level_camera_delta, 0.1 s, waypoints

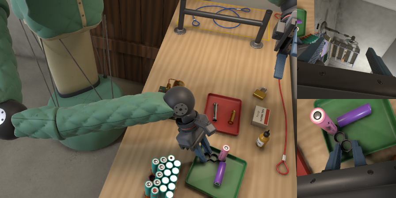R 180 756 407, 45 83 -32, -58 -1 -82, 24. L 342 455 494, -35 25 -90, -5 -97 -25, 92. Camera 777, 0 77 64, 100 0 0

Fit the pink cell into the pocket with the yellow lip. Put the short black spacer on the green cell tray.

R500500501500501500510 L499500499500500500500
